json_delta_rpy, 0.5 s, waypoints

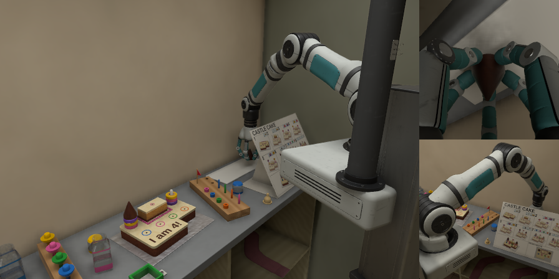R 716 -27 916, 0 0 -100, 92 38 0, 33, tips 0 -26 146, 23 -8 146, 14 19 146, -14 20 146, -24 -8 146. Camera -439 674 1441, 87 -37 -31, -40 -92 -1

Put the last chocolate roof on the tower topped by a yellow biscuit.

{"arm": {"position": {"x": -69.6, "y": 160.7, "z": 70.7}, "rotation": {"roll": 0.0, "pitch": 0.1, "yaw": 0.0}, "grip": 0.12, "thumb": {"thumb_x": 0.0, "thumb_y": 7.3, "thumb_z": -2.9}, "index": {"index_x": -12.2, "index_y": 4.7, "index_z": -5.6}, "middle": {"middle_x": -6.5, "middle_y": -9.6, "middle_z": -5.5}, "ring": {"ring_x": 6.7, "ring_y": -9.9, "ring_z": -5.4}, "little": {"little_x": 13.2, "little_y": 4.5, "little_z": -5.9}}}
